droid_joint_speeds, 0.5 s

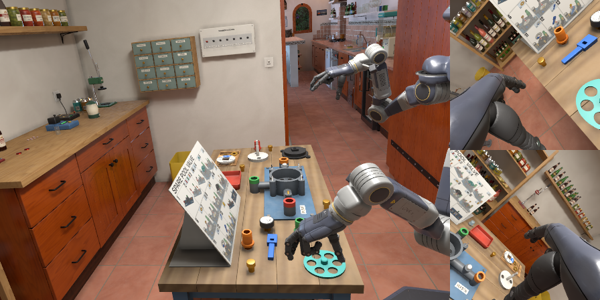R joints 57 67 -30 123 58 -98 10, 464 -273 371, 47 -7 -88, 86 29 43, 96, tips 15 -12 123, 24 105 124, 6 106 125, -10 40 66, -21 39 60. L joints 53 39 -13 89 32 -96 -29, 479 471 122, 0 0 -100, -100 0 0, 96, tips 15 12 123, 24 -105 124, 6 -106 125, -10 -40 66, -21 -39 60. Torso joints 566. Base. Camera 453 1157 659, 30 -89 -34, -95 -28 -10

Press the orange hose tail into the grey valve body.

[0.38, 0.21, -0.51, -0.16, 0.45, 0.11, 0.16, 0.00, 0.000, 0.000, 0.000, 0.000, 0.000, 0.000, 0.000, 0.000, 0.000, 0.000, 0.000, 0.000, 0.000, 0.000, 0.000, 0.00, 0.00, 0.00, 0.00, 0.00, 0.00, 0.00, 0.00, 0.000, 0.000, 0.000, 0.000, 0.000, 0.000, 0.000, 0.000, 0.000, 0.000, 0.000, 0.000, 0.000, 0.000, 0.000, 0.000, 0.000, 0.000, 0.000]
